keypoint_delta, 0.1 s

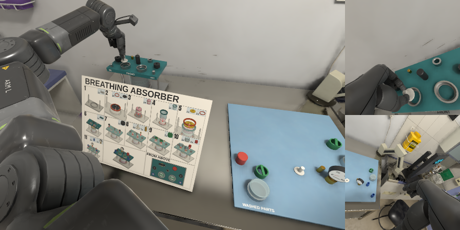R 537 65 -55, 0 100 0, 66 0 75, 96, tips 15 -12 123, 21 106 124, 4 106 125, -13 107 122, -28 104 102. L -228 339 725, -1 100 2, 5 2 -100, 0, tips 15 -37 124, 16 -59 125, 7 -45 63, -10 -43 56, -22 -41 51. Base. Head 41 45. Camera 549, 0 71 70, 100 0 0

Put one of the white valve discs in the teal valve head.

R500500500t500500500 L500506499499500506499500497t501493498i502508498m500500500r500500500l500500500 B500500500
